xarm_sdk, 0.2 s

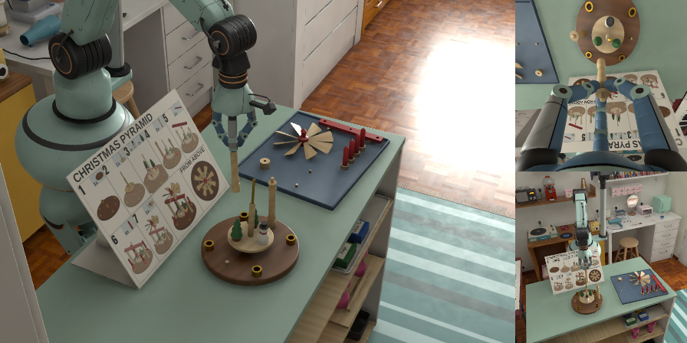R 483 -122 278, 0 0 -100, -59 -81 1, 10, tips 0 -11 145, 12 7 146, -12 7 146. Base. Camera 1080 -1228 1114, -36 73 -59, 90 44 0
arm.set_servo_cartesian([482.7, -121.9, 277.8, 179.6, 0.1, -36.0])
arm.set_gripper_position(57)
arm.move_thumb(0.0, -10.6, 145.2)
arm.move_index(12.0, 6.9, 145.5)
arm.move_middle(-12.2, 6.7, 145.9)
base.move(0.0, 0.0, 0.0)

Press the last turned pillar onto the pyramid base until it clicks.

arm.set_servo_cartesian([494.6, -178.5, 270.8, 179.2, -0.1, -36.0])
arm.set_gripper_position(124)
arm.move_thumb(0.0, 12.1, 130.3)
arm.move_index(-18.6, -10.2, 120.7)
arm.move_middle(19.8, -10.3, 119.9)
